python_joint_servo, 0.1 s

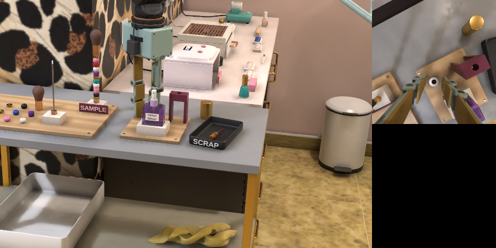R joints 48 66 59 0 55 -103, 719 -756 839, 0 0 -100, -82 57 0, 46. Torso joints 160. Camera 340 844 1424, 15 -92 -35, -98 -18 4
arm.servo_j([0.831, 1.153, 1.032, -0.003, 0.956, -1.794])
arm.gripper.move(0.046)
torso.move(0.160)

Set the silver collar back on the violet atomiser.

arm.gripper.move(0.006)
